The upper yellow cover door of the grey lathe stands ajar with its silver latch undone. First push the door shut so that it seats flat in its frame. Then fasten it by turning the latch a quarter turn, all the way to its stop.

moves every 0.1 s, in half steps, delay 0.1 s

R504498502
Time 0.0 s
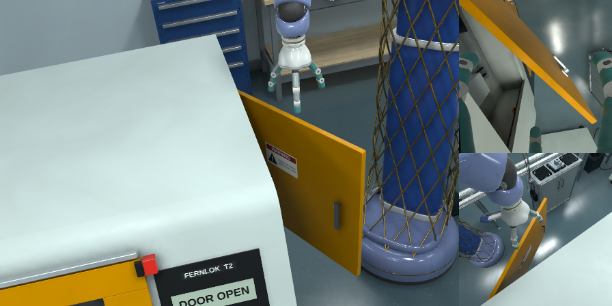C536 R522675550500600500582500443142t500418647i571541647m429541647e541613613

R510500495496502500500
R517502485492504500500
R530506468484510501500
R543508454476514501500e507548510
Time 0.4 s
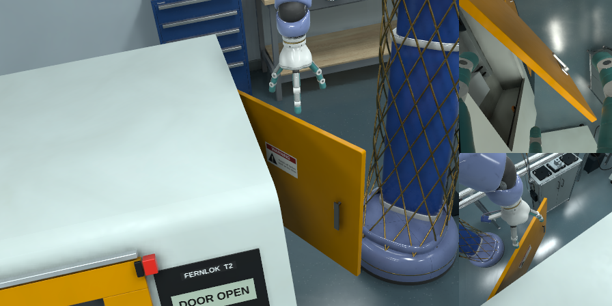C536 R524675548500600497581498441142t500418647i571541647m429541647e541615613

R559510439468518502500e513562515
R570512434462522500500
R584514431458526498500
R592508431456530496500
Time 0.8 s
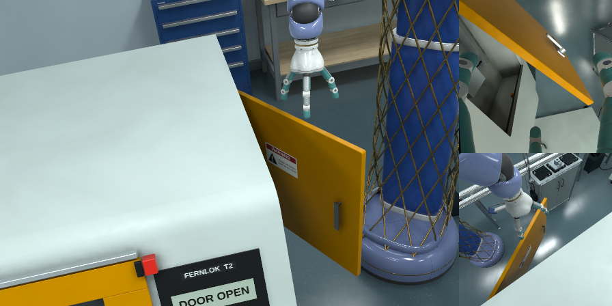C536 R532677538497598480574489434142t500418647i571541647m429541647e544625615

R597508437456532494500
R599506442458532494500
R588506457464528494500
R568504470472522494500
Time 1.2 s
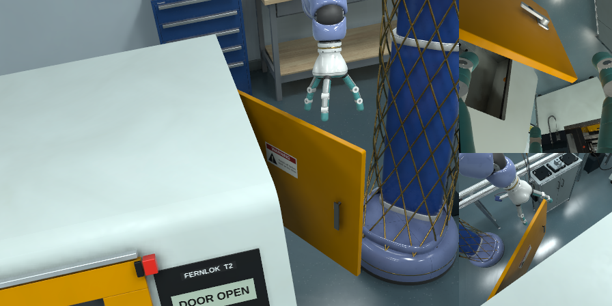C536 R546679528495592461563473427142t500418647i571541647m429541647e554637617

R549502483480516495500
R536506490486512495500
R530506492488510497500
R530504490488510497500e528530506
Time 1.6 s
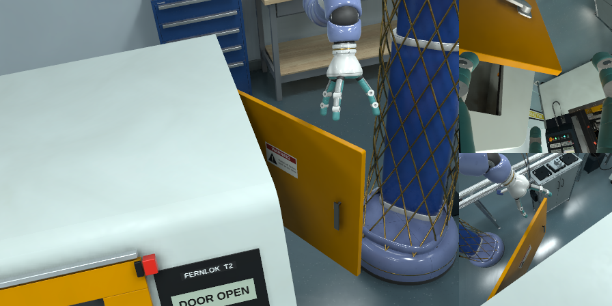C536 R552679525493588453556464425142t500418647i571541647m429541647e559643619

R534504492488508497500e544546500
R530506494490510497500e559560489
R530510496490510497500e575570486
R528514500490512497500e585572485
